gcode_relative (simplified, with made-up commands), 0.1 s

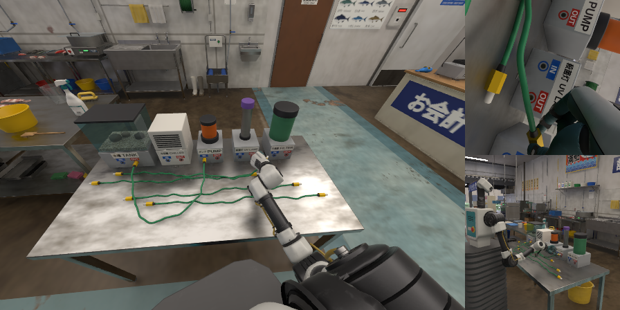R 522 -418 90, 43 -78 -45, 86 51 -6, 6, tips 17 32 124, 17 60 126, 6 45 63, -10 43 56, -22 42 51. Base. Head -24 42. Camera 83 -38 659, 66 -30 -69, -41 -91 1

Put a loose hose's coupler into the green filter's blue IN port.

G91 G1 X-1.8 Y0.4 Z3.2 A-0.1 B-0.4 C3.7 S0.0
